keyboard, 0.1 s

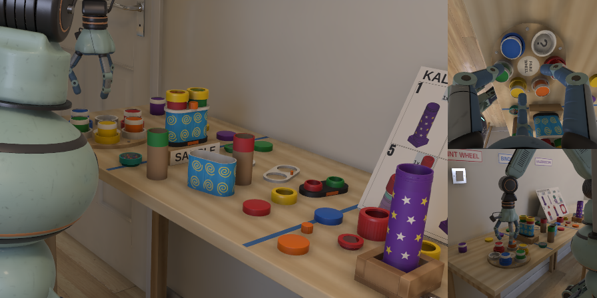R -297 336 1489, 0 100 1, 99 0 13, 69, tips 0 -43 146, 36 21 146, -37 21 147. Base. Camera 451, 2 30 95, 100 -6 0

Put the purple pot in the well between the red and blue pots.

> d12 r1 w22
